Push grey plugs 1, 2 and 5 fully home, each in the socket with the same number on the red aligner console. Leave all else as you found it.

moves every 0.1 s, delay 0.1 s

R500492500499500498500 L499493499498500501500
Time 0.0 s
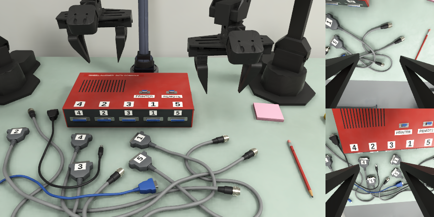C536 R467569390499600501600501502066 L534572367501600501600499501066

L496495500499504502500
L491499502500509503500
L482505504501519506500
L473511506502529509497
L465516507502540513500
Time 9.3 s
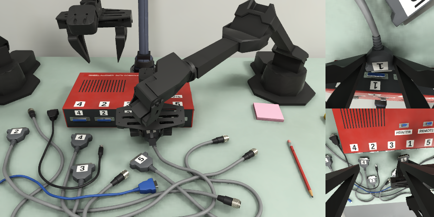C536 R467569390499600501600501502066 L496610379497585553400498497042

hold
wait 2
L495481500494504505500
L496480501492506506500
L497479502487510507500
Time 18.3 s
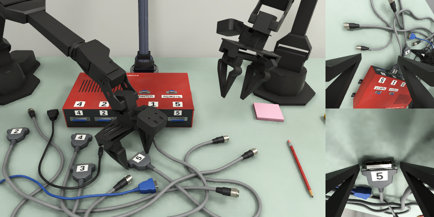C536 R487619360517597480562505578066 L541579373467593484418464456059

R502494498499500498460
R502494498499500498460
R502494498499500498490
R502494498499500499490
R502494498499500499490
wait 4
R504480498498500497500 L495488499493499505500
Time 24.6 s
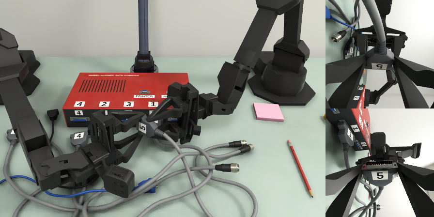C536 R492593364569507572509400501052 L497591355415497447504400499040

hold
hold
hold
R503489503
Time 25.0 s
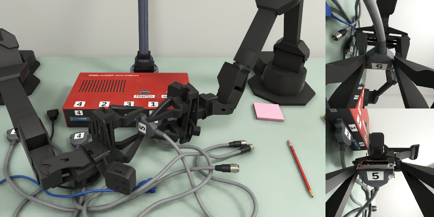C536 R493591365568505573506400502066 L496591355415497447505400497040

R500492499499500499500
R494496494499501501500
R486494487497501501500 L500488498496499498500
R478486480494500499500 L500482500496498494500
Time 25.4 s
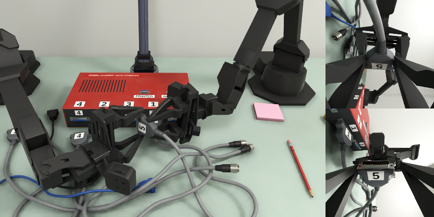C536 R492592365568506573507400502066 L496591355415497447505400497040

R467482479487499495500 L503480502497496485500
R457481482479497492500 L508480503499493475500
R449483489468493488500 L512484504502493466500
R445483499458489485497 L516486503506493460500
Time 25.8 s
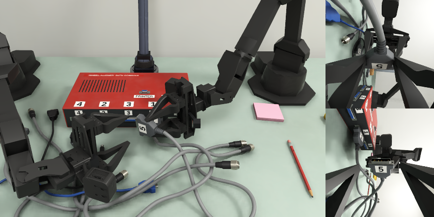C536 R482594360567513573503401515066 L497592357419516444484401495040

R444486510452483483500 L519488505512496457500
R443489516450478483500 L519486506517500458500
R442491518451473484500 L520491510523505460500
R440493519454470485500 L520498512529511463500
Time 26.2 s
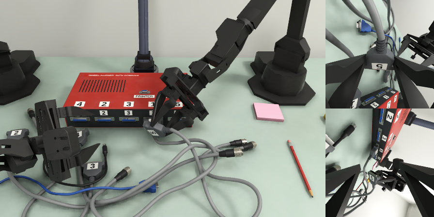C536 R464595363557539572477423559063 L502596360441563450437425478040

R439494518457466485500 L517500516535517467500
R438495517459463486497 L517501515539521471500
R437495516462460487500 L517500514541524476500
R437494516465458488500 L514496516542527481500
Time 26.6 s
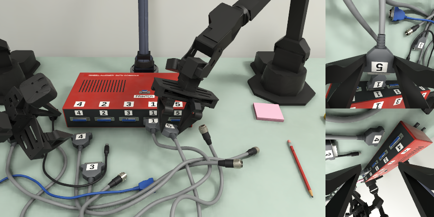C536 R444597369538563568438462569060 L509600367468594493410467473040

R437494516469455490500 L511496517540526486500
R438495516472453491500 L509498515535523490500
R441496516476452493500 L505503515528518494500
R445498515480452494497 L500510518520513497500
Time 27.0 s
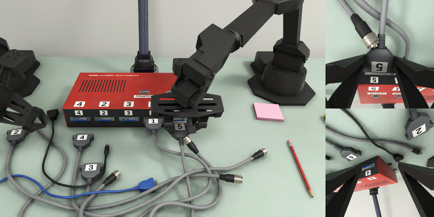C536 R424598375513581558406491534060 L514602372490591541401492492040

R453502513485458497497 L495509518511508500500
R463505510489467498500 L491502516503505503500
R475510507494478500500 L489496513499503504500
R485513504497488500500 L489495514
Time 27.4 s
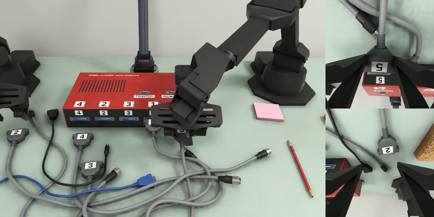C536 R409601380492588547401497489057 L515606375495585552400495498040

R493511502499494501500
R498507500
hold
hold
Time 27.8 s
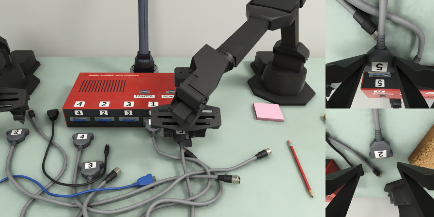C536 R406605380488588546402496482057 L514608375494585552400495498040

hold
R501499500
hold
L491487510497503503500
L492487509494502502500
L492488511489502502500
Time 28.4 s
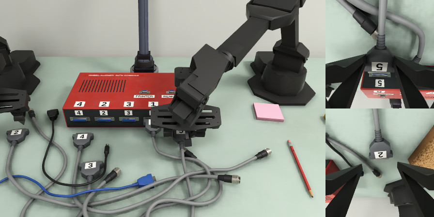C536 R406605380488588546402496482057 L514608375494586551400494498040

L491488515483501502500
L490489519479501502500
L489488521478502502500
L490488521480502503500
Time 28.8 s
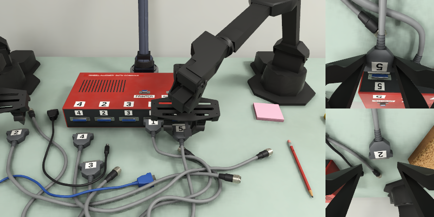C536 R406605380488588546402496482057 L514608378494593536400495497040

L491487519484503503500
L492487517489503503500
L492486514
L493486511496502503500
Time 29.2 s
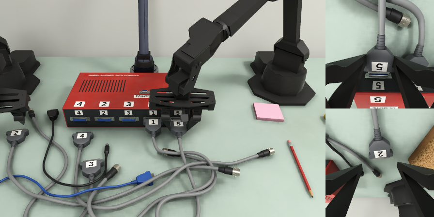C536 R406605380488588546402496482057 L513609382495597522400495499040

hold
hold
hold
L492487508
L492489510
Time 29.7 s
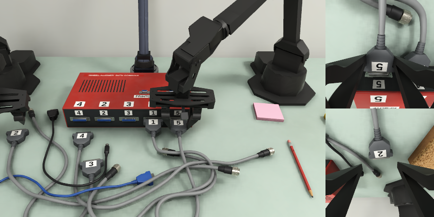C536 R406605380488588546402496482057 L514609383495598521400495499040

hold
L492488509
hold
hold
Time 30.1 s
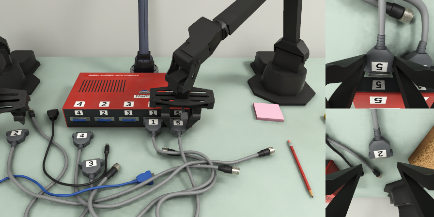C536 R406605380488588546402496482057 L513609384495598521400495499040

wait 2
L492486507
L492487508
L492487509499501504500
L492486510
L492486511
L491486514499502503500
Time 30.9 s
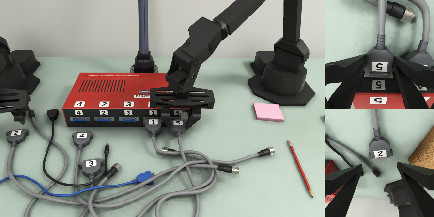C536 R406605380488588546402496482057 L514610384495598521400495498040

L488488527501506502500
L484489543503511501500
L480490558505515501500
L476491572507518500500
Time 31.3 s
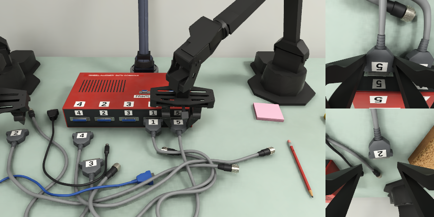C536 R406605380488588546402496482057 L514610385495598521400495498040

L475491574508519500500
L476491568507517500500
L480491550505513501500
L485490530502508502500
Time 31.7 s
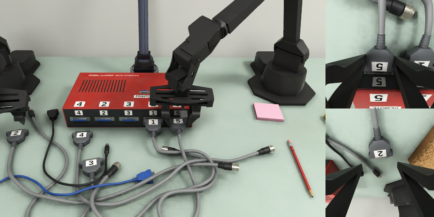C536 R406605380488588546402496482057 L513610386495598521400496499040

L492490510500503502500
L497489494497500503500
L496489496498500503500
L494489501498501503500
L493489502
hold
hold
L493489503499501503516
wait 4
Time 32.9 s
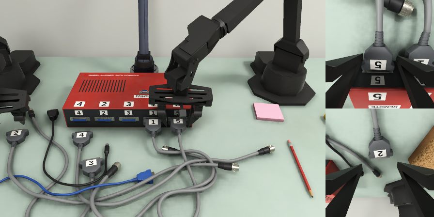C536 R406605380488588546402496482057 L513610387495597522400495499056

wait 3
R501502499500498499500 L496480493497500503500
R501507499501497500500 L497470487496499504503
R500515499502495500500 L499458482
R500521499502493500500 L502448479496499505506
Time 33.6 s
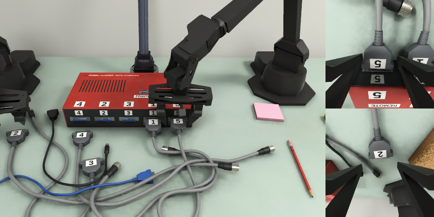C536 R406606380487587547402496481057 L513609387496598522400496500058

R500523499502494500500 L506439480496499504500
R500521500501495500500 L509435483
R500516500 L509440486
R501511500 L507449489
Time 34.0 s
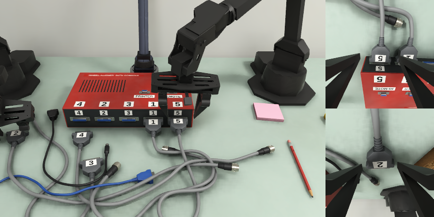C536 R405613380484586548403496475057 L515596382495598521400495499064

R501506500 L503463492
hold
hold
R501500500500500500460
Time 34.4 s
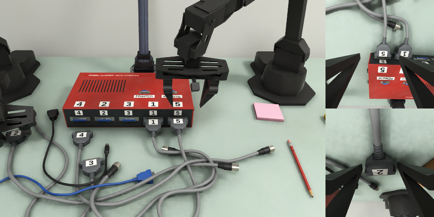C536 R405616380484586548404496474057 L517588379495598521400495498064

R501500500500500500460
R501499500500500500460
R501499499500500500460
R501499499499500500490
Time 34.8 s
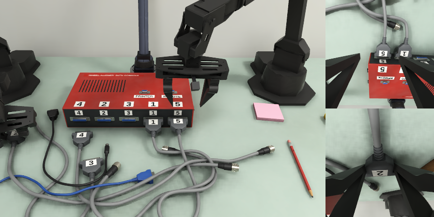C536 R405616380484586549404496474040 L517587379495598521400495498064

R501499499499500500490 L499483498
R501499499499500500490
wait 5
R502489494498500499500
R503480488496500498500
R503471483
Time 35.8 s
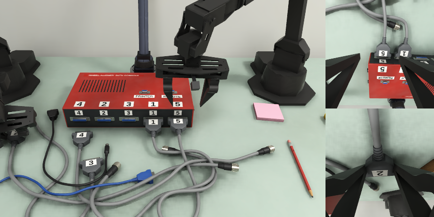C536 R405616380483586549404496474040 L517587379494598520400495499064

R503464480495500497500
R506460480
R511461482497501498500
R521468486498501499500
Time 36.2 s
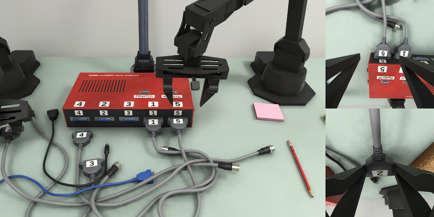C536 R406608376484586548403497474040 L517587379494598520400495499064

R531478490499502499500
R544488496499503499500
R552496500499503499500
R557498502499504499500
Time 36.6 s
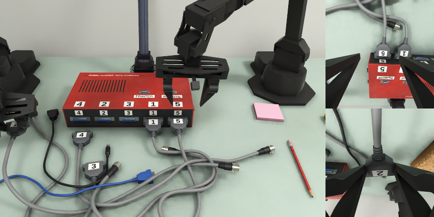C536 R415603373486586548402495479040 L517587379494598520400495499064

R559499502499504498500
R561499502498504498500
R561499501498504498500
R563498501498503497500
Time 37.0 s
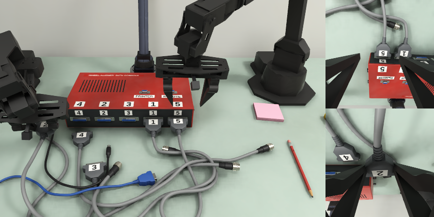C536 R432604374488587548401494486040 L517587379494598520400495499064

R563498502499503497500
R561498502499503497500
R557499502499503497500
R549502502498502497500
